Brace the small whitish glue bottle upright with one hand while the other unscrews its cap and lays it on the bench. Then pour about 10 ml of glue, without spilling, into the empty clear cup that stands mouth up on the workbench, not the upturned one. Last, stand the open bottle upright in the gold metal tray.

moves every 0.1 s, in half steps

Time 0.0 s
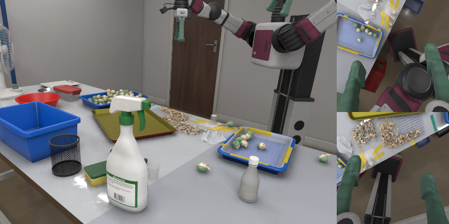C518 R509508537500600500488500599100e550472577 L596478494477596518492479598100e643460449

hold
R500504500 L500504500
R500512500e500514500 L500512500e500514500
R500526500e502524499 L500526500e504524503
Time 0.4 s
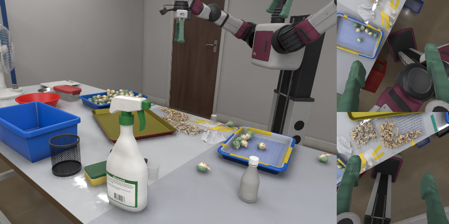C518 R509510537500600500488500599100e550474577 L596480494477596518492479598100e642461448

R500538500e500538500 L500538500e503538501
R500546500e495556503 L500546500e493548494
R500552500e492560502 L500552500e486554489
R500548500e498550501 L500548500e493548494
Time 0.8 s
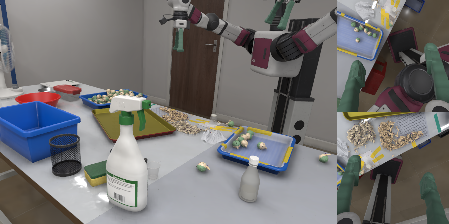C518 R509521537500600500488500599100e549485577 L596491494477596518492479598100e641471447

R501544502e500544500 L500544500e499544498
R503542501e500542500 L501542502e501542502
R503540501e500542500 L501540502e501540502
R501540502e500540500 L500540500e501540502
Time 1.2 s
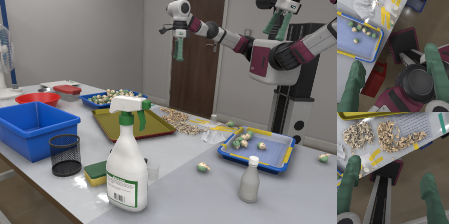C518 R509530537500600500488500599100e549494577 L596500495477596518492479597100e641481447

R500542500e500542500 L500542500e499542498
R500542500e500542500 L500542500e500542500
R500540500e500540500 L500540500e503540501
R501540502e500540500 L500540500e501540502
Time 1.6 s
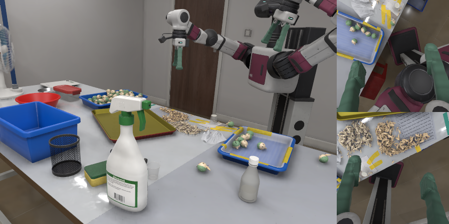C518 R509540537500600500488500599100e549504577 L596509494477596518492479598100e641490447

R501542502e500542500 L503542501e500542500
R501538502e500540500 L501538502e506538504
R500528500e508520498 L500526500e515526513
R502514499e507506497 L500514500e511514510
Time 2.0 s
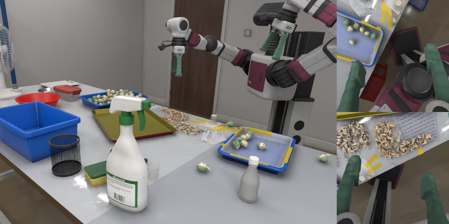C518 R509547537500600500488500599100e550511577 L596516494477596518492479598100e643498449

hold
hold
R498502501
hold
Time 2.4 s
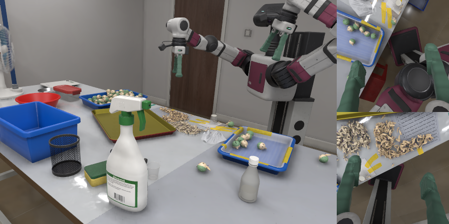C518 R509547537500600500488500599100e550511577 L596516494477596518492479598100e643498449

hold
R500500500500544500460 L502500499509456491468
R500500500500588500460 L502500499521412483500
R501500502500604500460 L500500500525398482500
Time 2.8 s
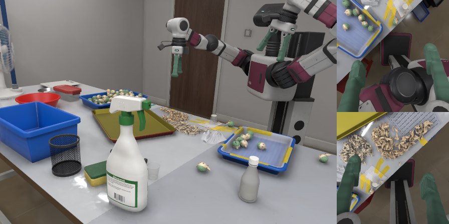C518 R509547537500600500530500595100e551510577 L597516494477596518451472583095e643498449

R500500500500604500500 L498500501524398480500
R500500500500604500460 L499500503525396479500
R501500502500604500460 L501500502525396479500
R500500500500604500460 L502502499524396480500
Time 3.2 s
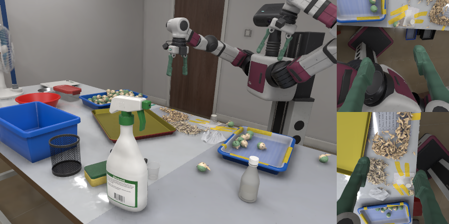C518 R509547537500600500589500545070e550511577 L596516494477596519405474517068e643498449

R500500500500602500462 L500500500524396480500
R500500500500604500500 L500500500524396480500
R500500500500604500500 L498500501522404481500
R500500500500604500500e497510504 L489502496515436486500
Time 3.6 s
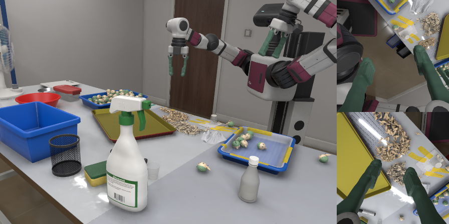C518 R509547537500600500595500468037e551509577 L596517494478596518417491446068e643498449

R500500500498604501500 L477504489510470493500
R497502499500604500500 L456510481512482492500
R498502501500604500500 L436514473515480489500
R502498499500604500500 L429518467516476488500
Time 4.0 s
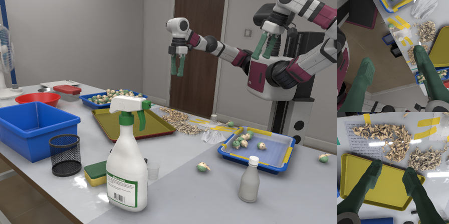C518 R509547537500600500544500410037e550511577 L585519489482595524427503432068e639498448

R500500500500604500500 L425520467520474491500
R501500502500604500500 L425520467523472491500
R503500501500604500500 L426522465523472493500
R500500500500604500500 L427524464522472496500
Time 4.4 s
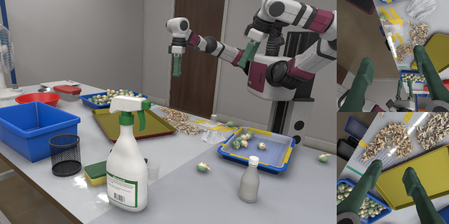C518 R509547537500600500467500406037e550512577 L569524482483591538443522421068e634496449

R500500500500604500500 L430524465522472500500
R500500500500604500500 L432522464523472502500
R503500501500604500500 L432522464524470504500
R503500501500604500500 L434524463523470507500
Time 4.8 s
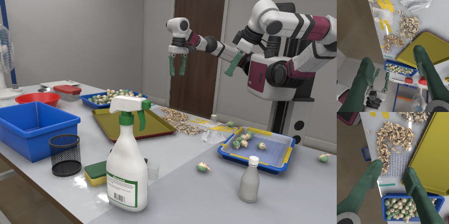C518 R509547537499600500410500457037e550512577 L554529474473583549461537416068e629496448

R500502500500604500500 L435524462522470509500
R500500500499604498500 L441524460522470509500
R500500500499598498500 L444526458520470510500
R501502497500564500500 L447528459520468510500
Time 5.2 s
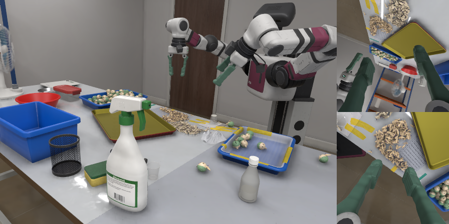C518 R509547537500600500404500529037e550511577 L542535465457572554477549416068e625500446

R501506493498528501500 L452530461520468508500
R501516484495518503500 L459532460520468508500
R500522478492522502500 L461532461520468510500
R501524475492524502500 L466530461520468510500
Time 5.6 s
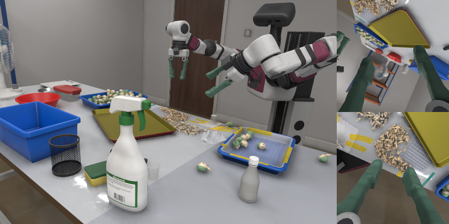C518 R509551533498600496411501545037e549516577 L533542456440561553493562422068e625505443

R501522475492524502500 L473530462520468508500
R500518482494518501500 L476528463520468508500
R499510489496510502500 L477524462520468508500
R500504496498506501500 L479522461517468507500
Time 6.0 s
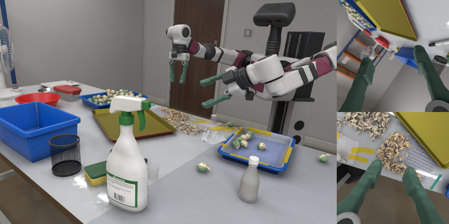C518 R509554529497600492416501555037e548521576 L529548448426549545507573432068e627510441

L482518462517468507500
L483516464517468507500
L484512461517466507500
L486510460517466507500
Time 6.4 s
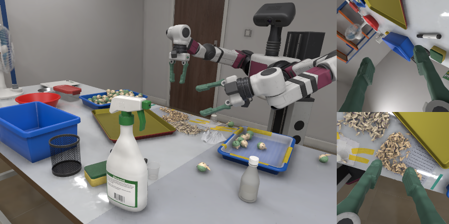C518 R510554529497600492417502556037e548521576 L525552439414540531518582446068e630515439

L486506460516466506500
L486502458517466503500
L486500458517466503500
L486498460516466501500
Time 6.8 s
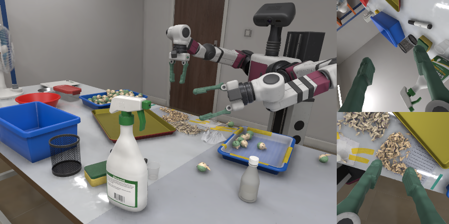C518 R510554529497600492417502556037e548521576 L522552430407534513528589463068e632520438

L486498462517468499500
L490498465519468493500
L492500469519470489500
L494502474521476483500
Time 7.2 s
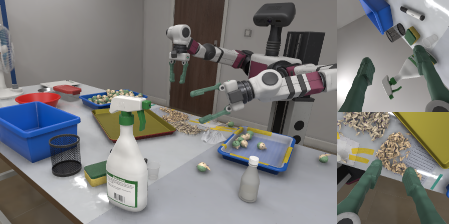C518 R510554529497600492417502556037e548521576 L520552422408539497539591484068e632525436

L499506480523482478500
L507506483524484475500
L517508479526486475500
L526506470526488476500
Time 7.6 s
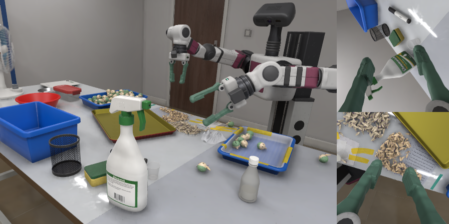C518 R509554529497600492417502556037e548521576 L522554418417556497555583506068e629527436

L533506462527486478500
L540504454525484479500
L546504447526480481500
L551504445528478484500
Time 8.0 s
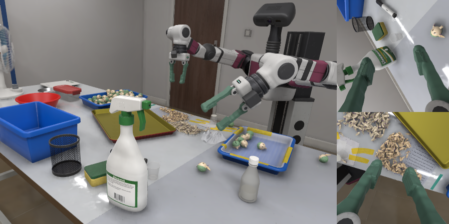C518 R509554529497600492417502555037e548521576 L531555407426567500564571530068e627525436

L555502443528478489500
L557500444527476492500
L558500446525474492500
L557500448526474494500
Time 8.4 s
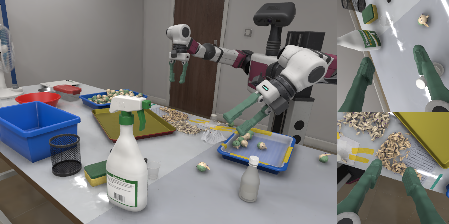C518 R510554529497600492417502555037e548521576 L544555395430571501560558555068e628521437

L557500453527474496500
L556502455527474501500
L555502458525474501500
L553504466526474503500
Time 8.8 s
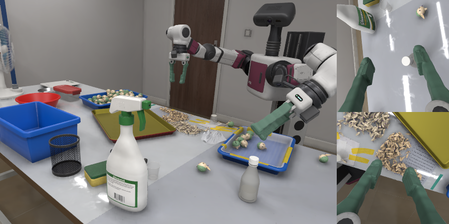C518 R510554529497600492417502555037e548521576 L556555386428570502546545577068e629520437

L549510472527476505500
L542516478528478507500
L537522485529478510500
L531530492530480512500
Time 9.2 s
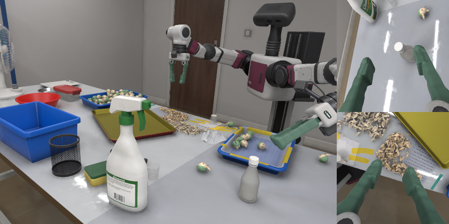C518 R509554529497600492417502555037e548521576 L565560381423564504529529591068e630521437

L525536497530482512500
L519544502530484512500
L515554504530484512500
L512564507528484511500
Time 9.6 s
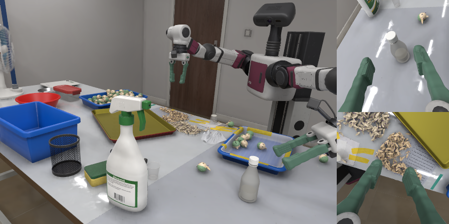C518 R509554529497600492417502555037e548521576 L569570382416555507514509599068e632528436

L507568510523488511500
L501554506514494507500
L495536503506496504500
L495516503503498501500
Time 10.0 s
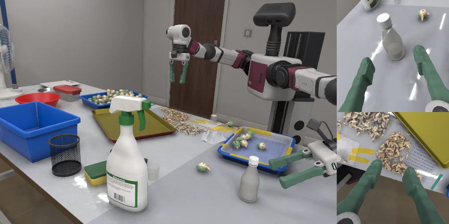C518 R509554529497600492417502555037e548521576 L569581383413549508509500600068e634537435

L499504503
hold
hold
L489508501499500503500
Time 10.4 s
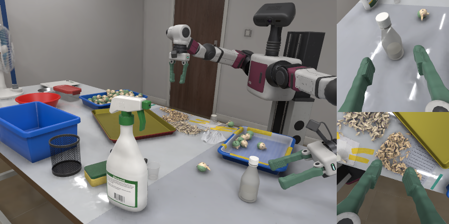C518 R510554529497600492417502555037e548521576 L569581383414550508509500600068e634537435

L477518502499500507500
L457528503502498513500
L442532503502498513500
L438530505501498511500
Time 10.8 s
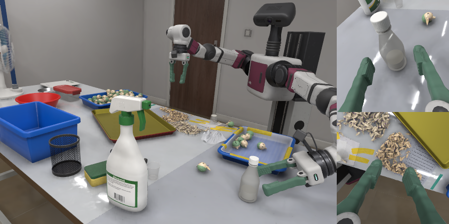C518 R510554529497600492417501555037e548521576 L559587384410542508509500600068e629545436

L444524504500498509500
L460516504499498507500
L474510501500498504500
L488504499
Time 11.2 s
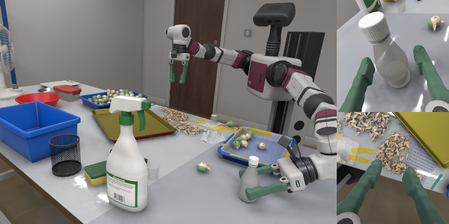C518 R509554529497600492417502556037e548521576 L551591384408538507508500600068e620551437

hold
hold
L501500502500500500460
L500500500500500500460
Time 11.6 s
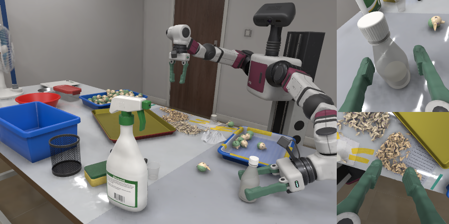C518 R510554529497600492417502555037e548521576 L551591384408538507507500600068e620551437

L500500500500500500460
hold
L500498500500500500460
L502498499500500500460
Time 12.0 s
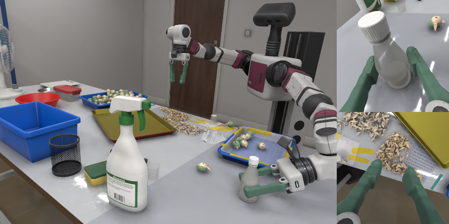C518 R510554529497600492417502555037e548521576 L551591384408538507507500600042e619551437

L501500502500500500460
L501500502500500500490
L500500500500500500490
L500500500500500500490
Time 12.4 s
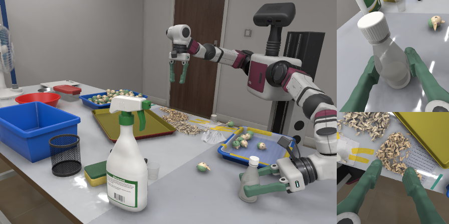C518 R510554529497600492417502555037e548521576 L551591384408538507507500600041e620551437

hold
hold
L500498500
L499486503500502500500
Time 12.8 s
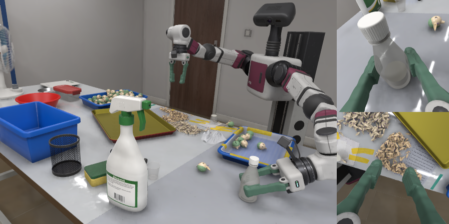C518 R509554529497600492417502556037e548521576 L551590384408538507508500600040e620551437

L494474512500506500500
L486462536501514502500
L476456565499524503500
L471462587499532503500
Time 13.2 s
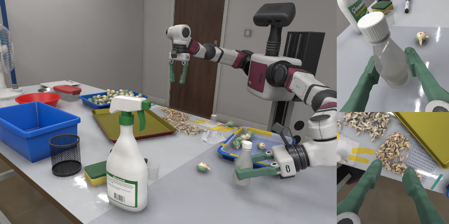C518 R510554529497600492417502555037e548521576 L547583394409537519521501598040e626547436

L468468600498536505500
L466470605498536505500
L466470605499536503500
L465470603501534502500
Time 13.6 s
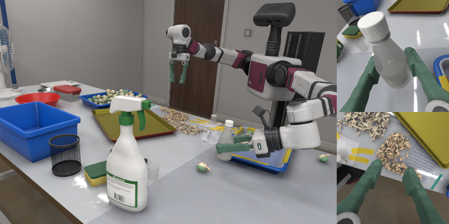C518 R510554529497600492417502556037e548521576 L539577416416535541545502589040e629543435

L464472601500534500500
L462476602500534500500
L460480603500534500500
L460486603502534499500
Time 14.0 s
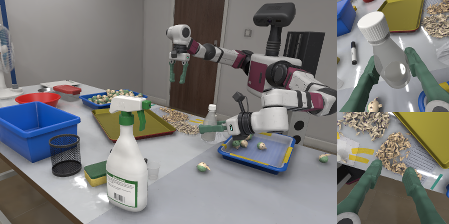C518 R510554529497600492417502556037e548521576 L530572439430536561566502575040e624545436

L460488601501532497500
L459492599498532496500
L461496600496532497500
L465498603496530495500
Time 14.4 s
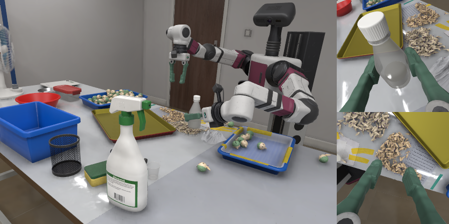C518 R509554529497600492417501556037e548521576 L521571461448538576583501556040e610555439

L469500603497530493500
L475504605496530495500
L477506606496528495500
L479508605496528495500
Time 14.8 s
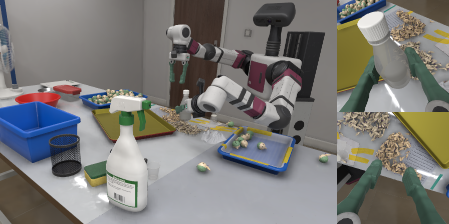C518 R509554529497600492417502556037e548521576 L515572484468542585593498536040e594565448

L481510604495530498500
L480514603496530502500
L478516603497532504500
L481518604497532504500
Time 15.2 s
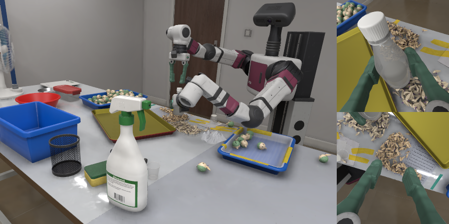C518 R509554529497600492417502556037e548521576 L511575507489544589599500512040e578570464

L486518602497530504500
L493516596497524504500
L497514588499518503500
L501508564499512503500
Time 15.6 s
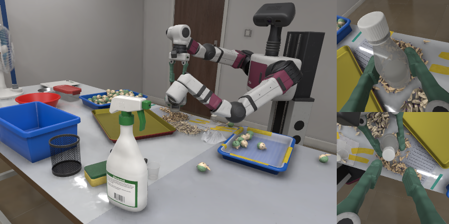C518 R509554529497600492417502556037e548521576 L509579528504545589600502495040e567572481

L501502539
L501500517
L502500504
hold
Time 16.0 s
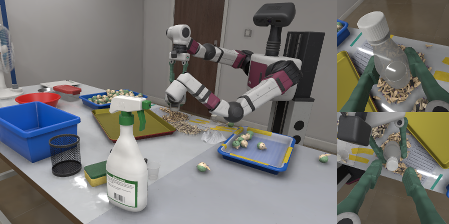C518 R509554529497600492417502555037e548521576 L509579531504545589600503494040e567573485

hold
R501508502
R501518502
R500528500
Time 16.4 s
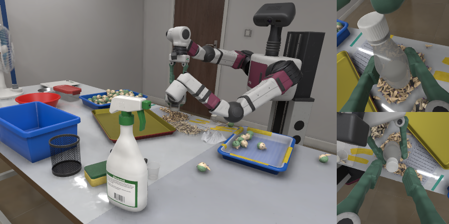C518 R510557529497600492417502556037e548524576 L509579531504545589600503494040e567573485

R501532497498500501500
R501526497
R499518498
R500510500
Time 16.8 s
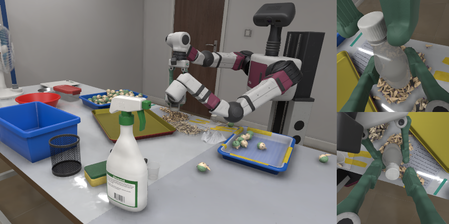C518 R509562529496600491417502556037e547530576 L509579531504545589600503494040e567573485

hold
hold
R500500500500500500463
hold
